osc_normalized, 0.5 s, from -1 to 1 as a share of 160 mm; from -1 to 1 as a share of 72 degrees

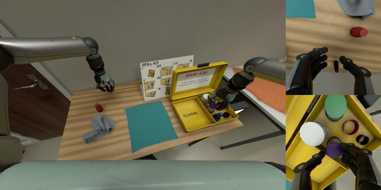R 487 -495 91, 1 -1 -100, -50 -87 0, 48, tips 0 -31 145, 23 24 145, 0 34 147, -23 27 146. L 582 254 135, 0 0 -100, -27 96 0, 31, tips 0 25 145, 23 -23 146, 0 -24 147, -23 -23 146. Base. Head 0 52. Camera 131 -1 649, 61 0 -79, 0 -100 0

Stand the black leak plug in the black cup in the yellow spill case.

[-0.107, 0.325, 0.218, 0.002, 0.002, 0.299, 0.21, 0.000, 0.013, 0.000, 0.000, 0.007, 0.007, 0.000, -0.021, 0.000, 0.000, -0.005, 0.005, 0.514, 0.286, 0.024, 0.002, -0.002, 0.165, 0.51, 0.000, 0.000, 0.000, 0.000, 0.000, 0.000, 0.000, 0.000, 0.000, 0.000, 0.000, 0.000, 0.000, 0.000, 0.000, 0.000, 0.000]
